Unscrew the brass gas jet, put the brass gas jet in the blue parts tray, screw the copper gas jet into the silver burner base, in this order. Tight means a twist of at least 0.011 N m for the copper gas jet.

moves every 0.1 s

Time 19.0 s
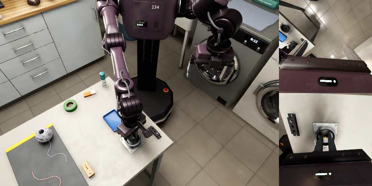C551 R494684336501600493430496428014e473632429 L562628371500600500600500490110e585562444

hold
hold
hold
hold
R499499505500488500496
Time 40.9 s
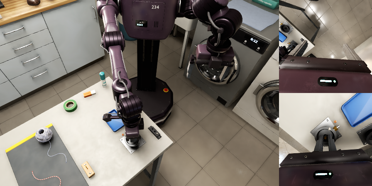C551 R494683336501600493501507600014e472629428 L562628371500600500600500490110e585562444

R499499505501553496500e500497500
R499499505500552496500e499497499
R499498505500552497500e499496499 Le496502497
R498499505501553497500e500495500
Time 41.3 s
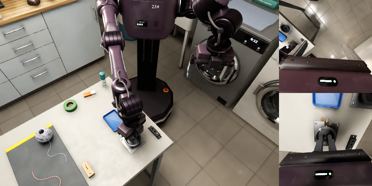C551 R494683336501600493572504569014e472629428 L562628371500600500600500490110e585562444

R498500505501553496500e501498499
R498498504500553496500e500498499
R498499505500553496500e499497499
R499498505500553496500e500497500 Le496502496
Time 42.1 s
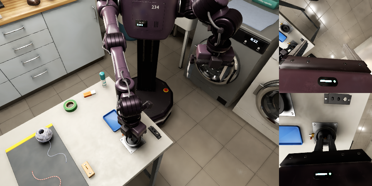C551 R494683336502600493565494424014e473631429 L562627371500600500600500490110e585562444

R498499505501552497500e504495501
R499499505501552496500e503492499
R499498504500552496500e502494499
R498499504500553497500e500496500
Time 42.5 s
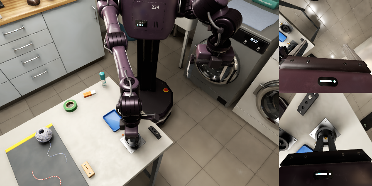C551 R494683336502600493491494401014e475631429 L562627371500600500600500490110e585562444

R498500504500553497500e500496499
R498499504500553496500e500496498
R499498504501541497500e497497500
R498499505500519499500e498498499 Le496502497
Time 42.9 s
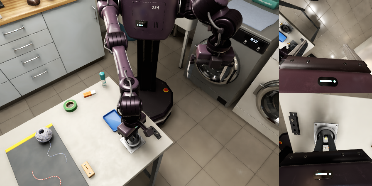C551 R494683336501600494431496427014e475630429 L562628371500600500600500490110e585562444

Re500498499
hold
R499499504
hold
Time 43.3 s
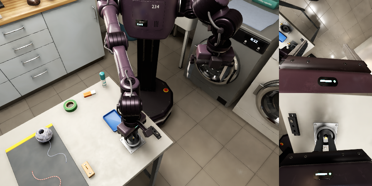C551 R494683336501600493431496428014e475631429 L562628371500600500600500490110e585562444

hold
R498499504500500500494
hold
hold
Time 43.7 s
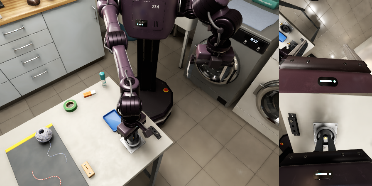C551 R494683336501600493431496428007e475629429 L562628371500600500600500490110e585562444

R499499505
R499499505500500499497
hold
R499499505500500500500
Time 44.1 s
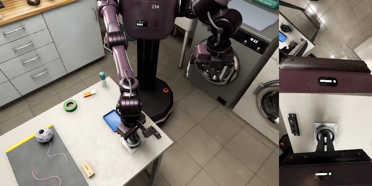C551 R494683336502600493431496428006e475630429 L562628371500600500600500490110e585562444

hold
R499499505500488501500
R499499505500467502500
R499499505499452503500
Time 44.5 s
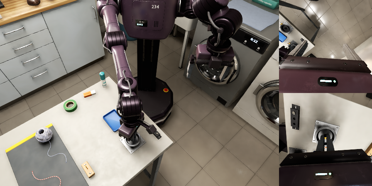C551 R494683336501600493458494410006e474630429 L562628371500600500600500490110e585562444

R499499505499447503500
R499499505500447503500
R499499505500448503500e497490499
R499499505499448503500e499502499
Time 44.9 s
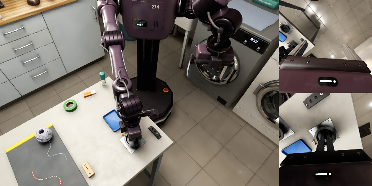C551 R494683336501600493536493407006e472628428 L562628371500600500600500490110e585562444

R499499505499447503500e499502500
R499499505499447503500e500498499
R499499505499448504500e500496499
R499499505499447504500e500496499
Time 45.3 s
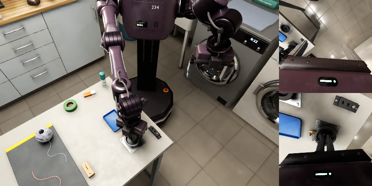C551 R494683336501600493592496462006e472629428 L562628371500600500600500490110e585562444

R499500505499447503500e499496499
R499500505499448503500e500497499
R499500505499448504500e500497499
R499500505500447504500e501497501
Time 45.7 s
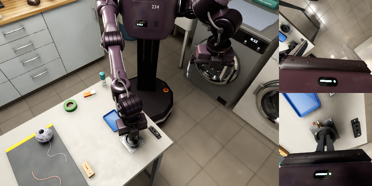C551 R494683336501600493592502540006e471629428 L562628371500600500600500490110e585562444

R499500505500447504500e502498500
R499500505499447503500e500497499
R499500505499447503500e499497499
R499500505499447504500e500497499
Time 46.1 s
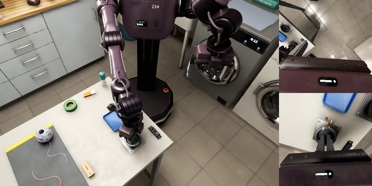C551 R494683336502600493535506594006e471629428 L562628371500600500600500490110e585562444

R499500505499447504500e501498499
R499500505500447504500e503498500
R500500505500448504500e502497501
R500500505499448503500e500499499
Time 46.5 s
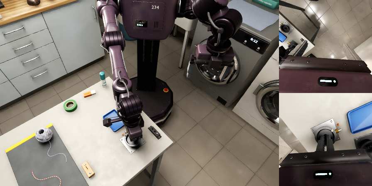C551 R494683336501600493457506590006e472629428 L562628371500600500600500490110e585562444

R499500505499447503500e499499499
R499500505499447503500e499497499
R499500505499447504500e500494498
R499500505500459503500e500494501
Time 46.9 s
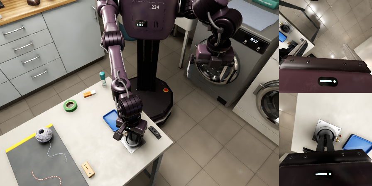C551 R494683336501600493406503533006e472629428 L562628371500600500600500490110e585562444

R499500505500481501500
R499500505500495500500
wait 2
R499500505500501500508
hold
